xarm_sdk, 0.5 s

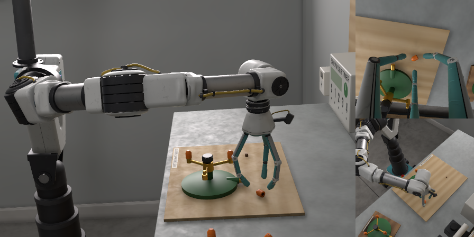R 642 -284 55, 0 0 -100, -44 -90 0, 56, tips 0 -34 200, 30 17 200, -30 17 200. Base. Camera 451 -1544 718, -1 94 -35, 100 -2 -8
arm.set_servo_cartesian([642.2, -284.4, 55.0, -179.9, 0.0, -26.1])
arm.set_gripper_position(272)
arm.move_thumb(0.0, -34.3, 199.7)
arm.move_index(30.0, 16.9, 199.6)
arm.move_middle(-29.9, 17.0, 199.8)
base.move(0.0, 0.0, 0.0)

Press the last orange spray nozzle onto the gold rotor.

arm.set_servo_cartesian([642.1, -284.9, 37.6, -179.8, -0.4, -25.6])
arm.set_gripper_position(205)
arm.move_thumb(0.0, -26.6, 199.7)
arm.move_index(23.6, 13.0, 199.6)
arm.move_middle(-22.5, 12.9, 199.8)
base.move(0.0, 0.1, 0.0)
